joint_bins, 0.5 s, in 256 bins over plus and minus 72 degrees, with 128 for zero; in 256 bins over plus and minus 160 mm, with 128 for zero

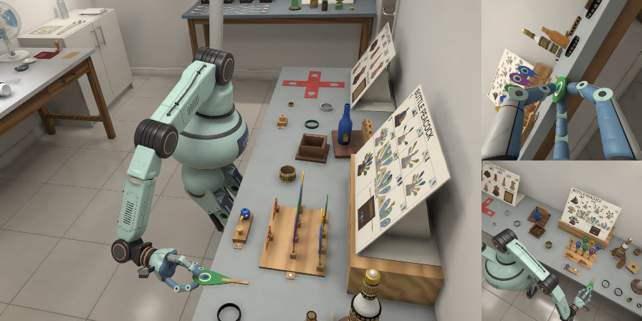R joints 101 97 54 96 95 31, 69 -616 779, 97 -24 0, 0 1 -100, 21, tips 0 -19 146, 16 9 146, -16 9 146. Torso joints 286. Base. Camera 400 -1211 1650, -23 77 -59, 97 23 -8

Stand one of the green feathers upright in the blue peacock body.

128 128 128 128 128 128 15 128 134 128 124 126 128 132 126 128 128 128 128 128
